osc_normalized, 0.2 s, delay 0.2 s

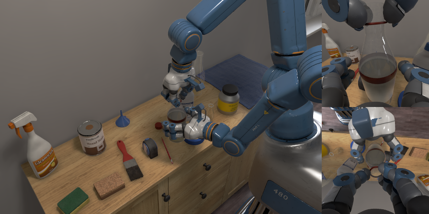R 268 -411 1012, -1 -10 -99, 100 -9 0, 13, tips 0 -20 116, 15 15 117, -16 17 118. L 271 -408 918, 13 -98 -14, -99 -13 0, 88, tips 0 56 116, 15 -55 117, -15 -55 117. Camera 785 53 1552, -53 -55 -64, -71 70 -2

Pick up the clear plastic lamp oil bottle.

[0.000, 0.000, 0.000, 0.000, 0.000, 0.000, 1.00, 0.000, 0.000, 0.000, 0.000, 0.000, 0.000, 0.000, 0.000, 0.000, 0.000, 0.000, 0.000, 0.000, 0.000, 0.000, -0.55, 0.000, 0.000, 0.000, 0.000, 0.000, 0.000, 0.000, 0.000, 0.000]
